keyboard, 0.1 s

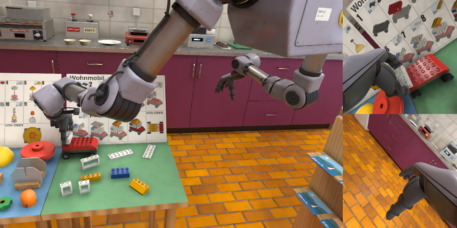R 315 448 1223, 0 100 0, -52 0 86, 96, tips 15 -12 123, 26 105 124, 5 106 125, -16 106 122, -40 102 103. L -368 519 832, 0 100 0, 16 0 -99, 57, tips 15 -9 124, 24 -81 125, 5 -81 125, -12 -42 56, -28 -40 51. Base. Camera 597, 3 43 90, 100 -7 0

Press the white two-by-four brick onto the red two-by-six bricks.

L> f1 x15
